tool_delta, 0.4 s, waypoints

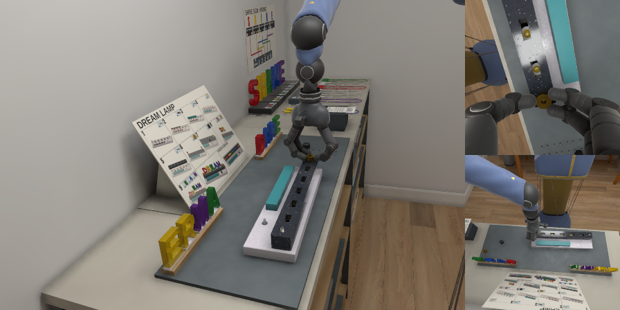R 195 455 1000, 1 100 0, -78 1 62, 17, tips 0 -21 159, 15 18 160, -15 18 160. Base. Camera 1392, -3 39 92, 100 9 0

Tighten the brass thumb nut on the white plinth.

R500501500500500515483t500519490i500485493m500486493 B500500500
